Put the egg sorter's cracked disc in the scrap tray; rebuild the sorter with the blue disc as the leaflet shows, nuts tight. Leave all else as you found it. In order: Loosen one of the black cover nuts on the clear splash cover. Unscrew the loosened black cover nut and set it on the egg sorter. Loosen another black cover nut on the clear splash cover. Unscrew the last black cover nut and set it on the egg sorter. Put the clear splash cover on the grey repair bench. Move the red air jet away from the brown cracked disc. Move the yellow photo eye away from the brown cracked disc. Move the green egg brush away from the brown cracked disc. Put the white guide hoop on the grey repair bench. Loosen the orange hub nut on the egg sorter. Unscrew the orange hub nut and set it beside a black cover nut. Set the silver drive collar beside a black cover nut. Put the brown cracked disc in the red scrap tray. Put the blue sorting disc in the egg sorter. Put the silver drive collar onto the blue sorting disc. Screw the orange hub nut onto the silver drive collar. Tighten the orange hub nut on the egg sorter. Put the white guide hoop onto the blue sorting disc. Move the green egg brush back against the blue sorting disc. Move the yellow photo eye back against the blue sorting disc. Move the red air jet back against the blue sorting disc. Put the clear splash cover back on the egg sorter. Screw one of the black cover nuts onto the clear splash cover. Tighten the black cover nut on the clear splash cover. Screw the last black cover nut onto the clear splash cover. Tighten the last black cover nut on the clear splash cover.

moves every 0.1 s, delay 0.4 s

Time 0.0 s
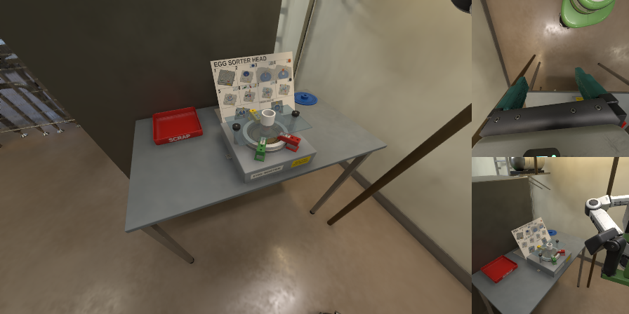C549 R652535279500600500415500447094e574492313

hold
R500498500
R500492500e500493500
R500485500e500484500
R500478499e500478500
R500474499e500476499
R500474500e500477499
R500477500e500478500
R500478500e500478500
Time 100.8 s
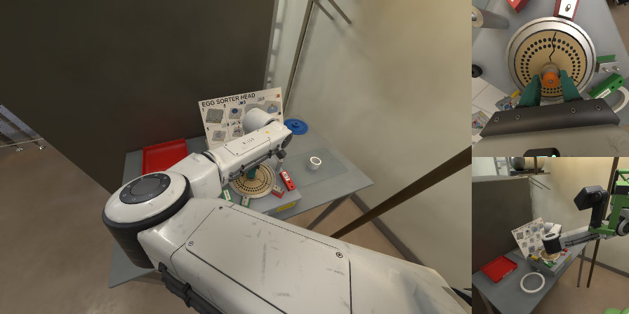C548 R517627344500600500468500405039e474550271

R500500500500538500500
hold
hold
R500499500500500500500
hold
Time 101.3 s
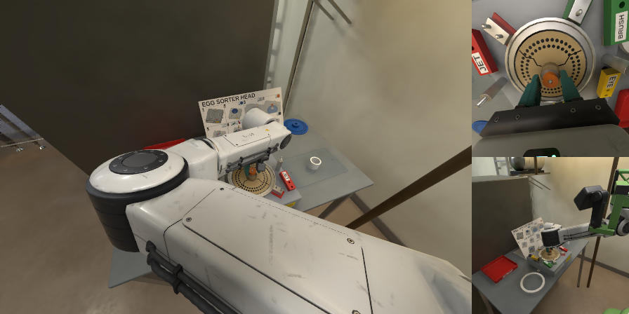C548 R517628344500600500402500481039e474542274

hold
hold
hold
hold
R500499500500475500500e499510495
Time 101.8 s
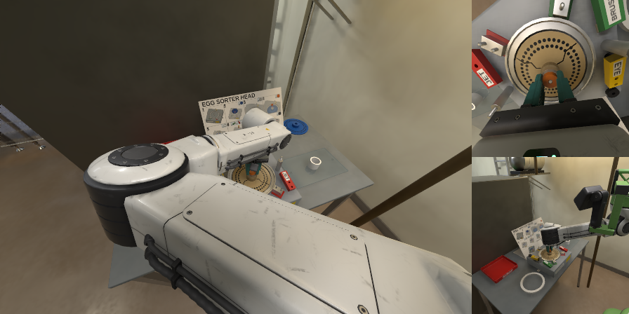C548 R517628344500600500400500495026e474541275

R500499500500450500500
R500499500500439500500
R500499500500439500500
R500499500500439500500e501517494
R500499500500439500500
R500499500500438500500
R500499500500438500500e504522494
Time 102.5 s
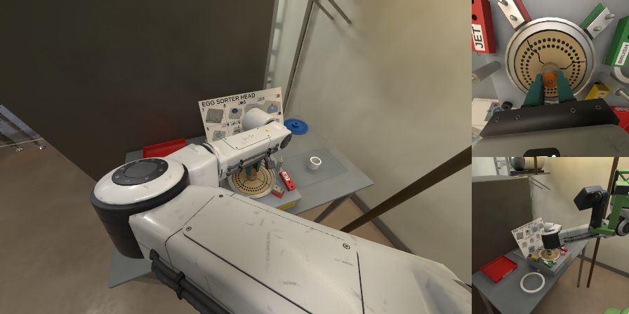C548 R517627344500600500426500433026e474546273

R500499500500438500500
R500499500500439500500
R500499500500439499500
R500499500500438499500e507522495
R500499500500438499500
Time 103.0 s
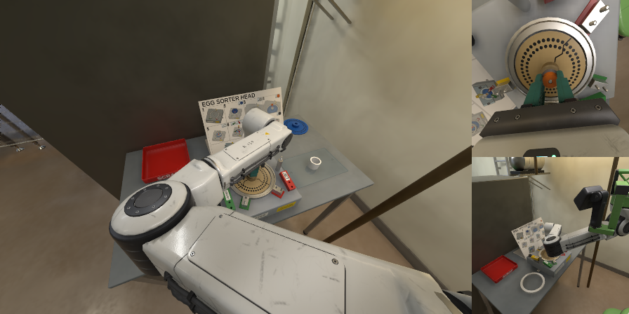C548 R517627344500600500528500404026e475555270

R500499500500438499500
R500499500500439499500e511525495
R500499500500439499500
R500499500500438499500
R500499500500438499500
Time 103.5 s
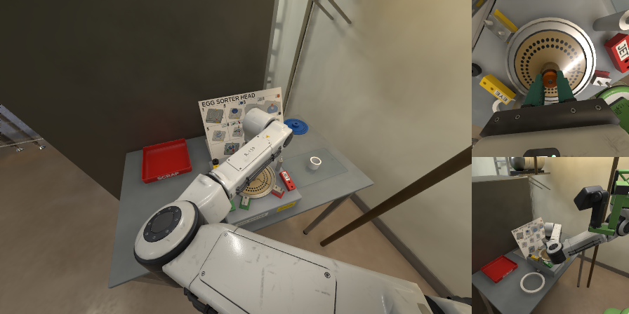C548 R517627344500600500599501484026e478567267

R500499500500438499500e517526497
R500499500500443500513
R500499500500464500500
R500499500500486500500
hold
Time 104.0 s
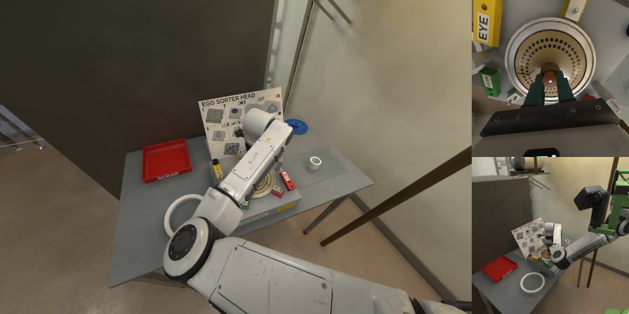C548 R517627344500600500557500582026e485579265

hold
hold
hold
hold
hold
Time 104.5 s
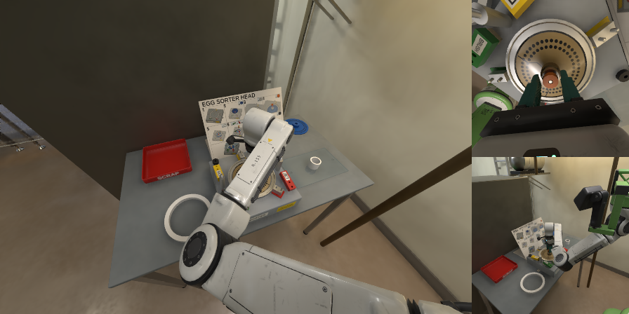C548 R517627344500600500517500599039e489586265

R501500500500524500500
R501500500501548500500
R500499500501558500500
R500499500500558499500
R500499500500558500500e488478503
R500499500500559500500
R500500499500559500500
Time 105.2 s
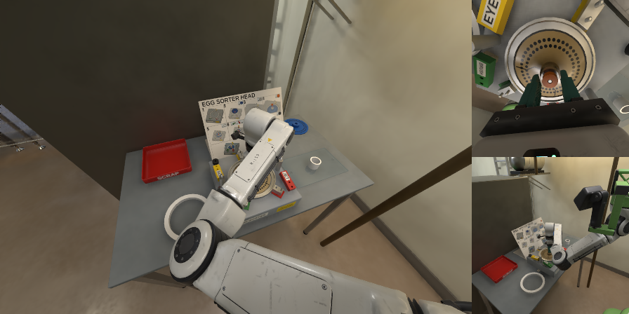C548 R517627344499600500558500582039e486582265

R500500500500558500500
R500499500500558499500e492480504
R500499500500559499500
R500499499500559500500
R501499500501559500500
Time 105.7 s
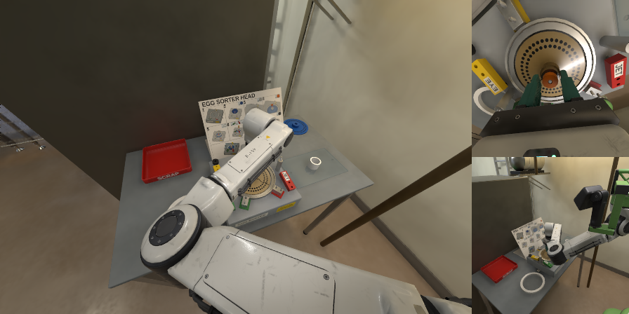C548 R517628344499600500599501489039e479569267

R501499500500559500500e496482505
R500500500500558500500
R500500500500558500500
R499499500500559500500
R500499500500559500500e498484505
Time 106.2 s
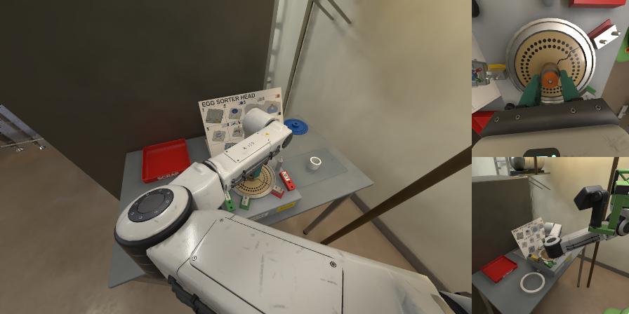C548 R517627344500600500538500407039e476558269

R500499500500559500500
R500500499500559500500
R500499500500559500500
R500500500500558500500e500488504
R500499500500554500460
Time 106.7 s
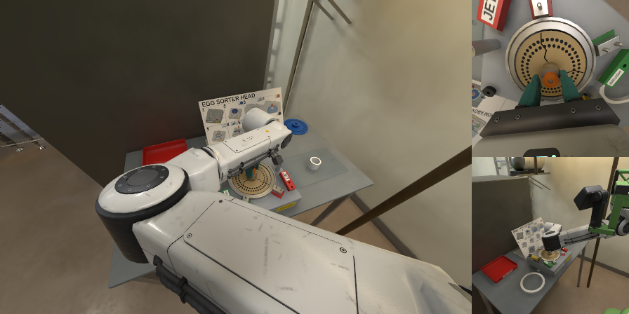C548 R517627344500600500437500422039e474548272

R500500500500535500500
R500499500500514500500
hold
hold
hold
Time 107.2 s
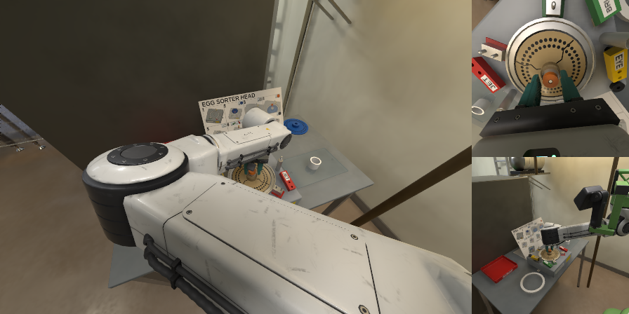C548 R517627344500600500401500512039e474541275

hold
hold
R501500500500475500500
R501500500500450500500
R500500500500440500500
R500500500500439500500e500519493
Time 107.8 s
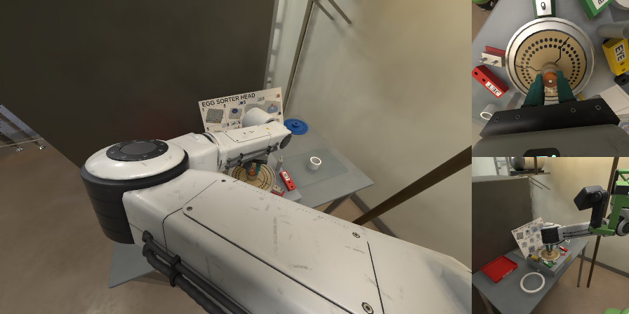C548 R517627344500600500402500518026e474539275

R500500500500439500500
R501500500500439500500
R501500500500439500500
R501500500500439500500
R501500500500439499500e503522493
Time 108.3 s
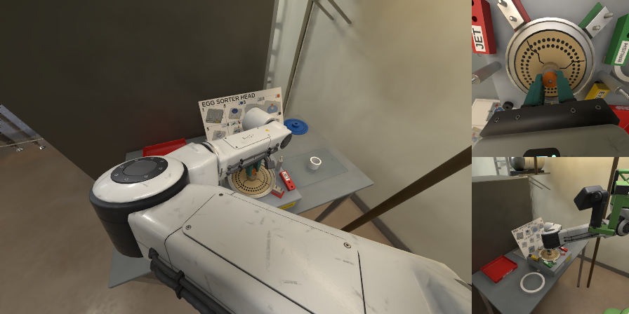C548 R517627344500600500425500434026e474545273

R500500500500439499500
R500500500500439500500
R501500500500439500500e506522494
R501500500500439499500
R501500500500439499500
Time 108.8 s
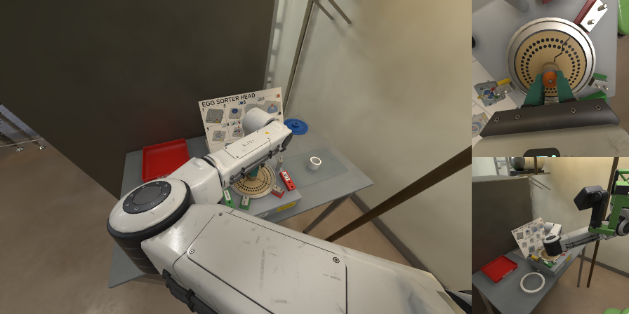C548 R517627344500600500526500403026e475554270

R501500500500439499500
R501500500500439499500e510525495
R501500500500439499500
R501500500500439499500
R501500500500439499500e515526496
